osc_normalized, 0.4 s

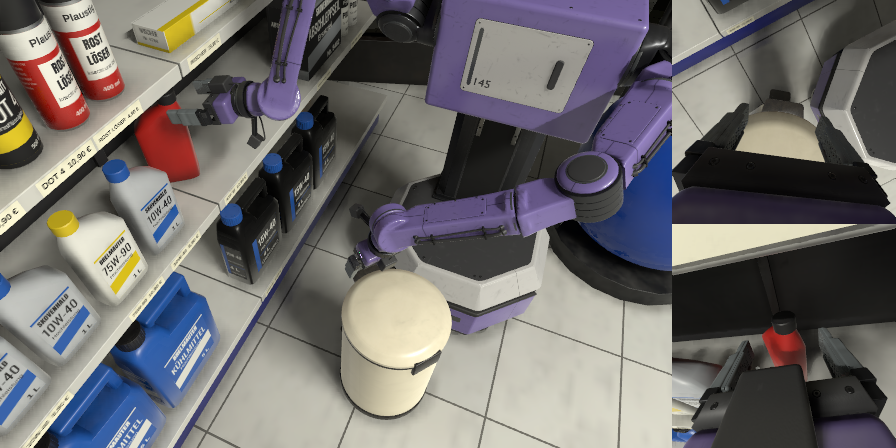R 366 -597 734, 11 -97 -24, -99 -11 0, 94. L 370 -180 415, -20 -24 -95, -79 61 1, 94. Camera 969 -9 1292, -59 -25 -77, -40 92 1

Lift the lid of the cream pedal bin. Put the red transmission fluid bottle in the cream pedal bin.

[0.002, -0.027, -0.003, -0.003, -0.004, 0.003, -1.00, -0.008, -0.006, -0.039, -0.009, 0.004, 0.001, -1.00]
